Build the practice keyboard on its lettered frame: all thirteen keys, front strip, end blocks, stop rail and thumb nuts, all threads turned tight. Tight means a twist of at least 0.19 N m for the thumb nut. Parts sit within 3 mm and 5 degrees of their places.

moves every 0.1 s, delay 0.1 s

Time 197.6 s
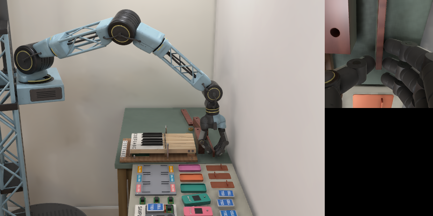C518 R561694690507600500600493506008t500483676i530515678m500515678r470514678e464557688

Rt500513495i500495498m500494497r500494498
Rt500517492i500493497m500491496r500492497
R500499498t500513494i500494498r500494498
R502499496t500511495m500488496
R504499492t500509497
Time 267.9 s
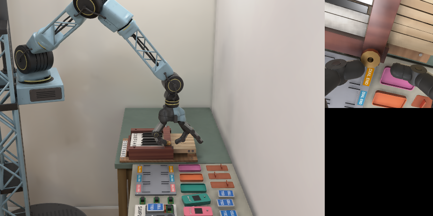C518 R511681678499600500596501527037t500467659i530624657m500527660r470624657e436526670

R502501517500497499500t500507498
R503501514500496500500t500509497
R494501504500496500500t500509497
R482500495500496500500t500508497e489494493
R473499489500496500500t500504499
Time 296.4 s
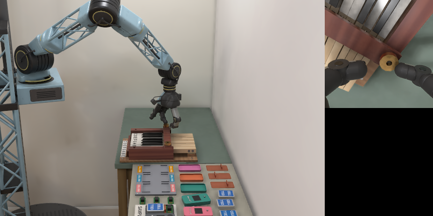C518 R512681731500600499447500585038t500471658i530622660m500532661r470625657e446537674

R502501509500496500500m500490497
R492500517500496499500m500492497e504499507
R485500523500496499500m500496499e503496509
R485500522500496500500m500502501e503495510
R488500510500496500500m500504502e500496504
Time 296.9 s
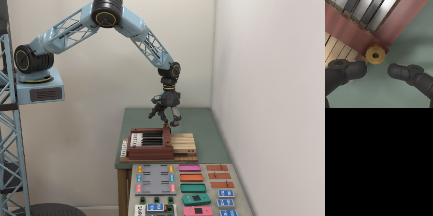C518 R509682738500600499442501582028t500471658i530622660m500522658r470625657e448537676

R492500496500496500500e496498495
R491500487500496501500
R486501484500497501500
R482501487500497501500m500501500
R483501492500497500500t500506498
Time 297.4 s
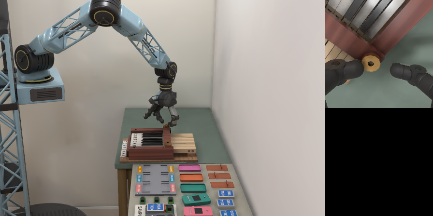C518 R505681735500600499436501577036t500467659i530622660m500526660r470625657e446535675

R484502496500496500500
R484502498500496500500t500508497
R490501501t500509497
hold
R500500500
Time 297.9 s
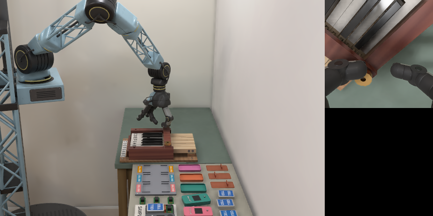C518 R499682733501600499432501573031t500472657i530622660m500527660r470625657e443532673

hold
R501500499t500501500
R508500492500498501500t500500501
R516500484500497501500t500499501e499512487
R520501480500496500500t500498501
R520500483500496500500t500497501
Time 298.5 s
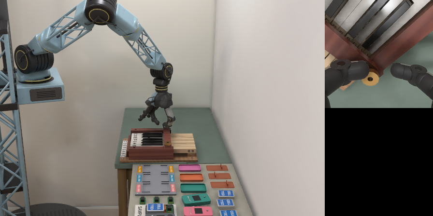C518 R502682730500600499430501572029t500474657i530622660m500527660r470625657e443535671

R513500495500496500500
R507500506500496500500
R507500512500496499500
R510500516500496499500t500499500
R515500518500497499500m500498500
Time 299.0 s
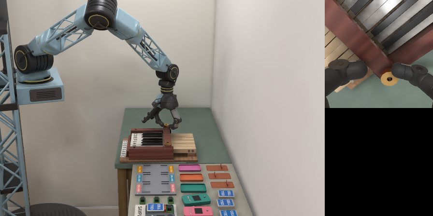C518 R507682726499600499425500566033t500472658i530622660m500528660r470625657e443538668

R516502516500497499500m500494499
R517501513500497499500m500492498
R512502507500497500500m500490498
R499501508500497499500m500490498e503502502
R486500510500497499500m500492498e499496502
